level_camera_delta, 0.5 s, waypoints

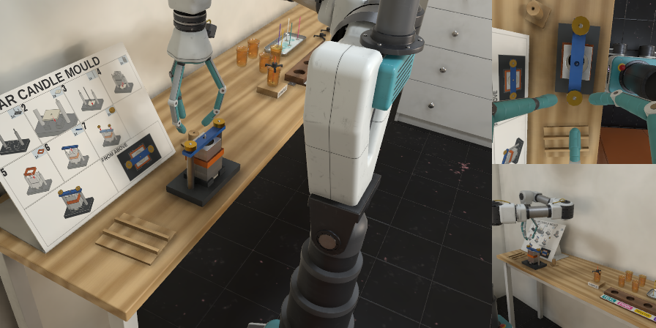R -84 523 856, -1 100 0, 58 0 -82, 48, tips 0 -31 199, 27 13 199, -26 16 199. Base. Camera 718, 4 59 81, 100 -6 0

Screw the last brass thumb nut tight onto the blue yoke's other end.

R500469500500500500511t500496500i505505500m494502500 B500500500
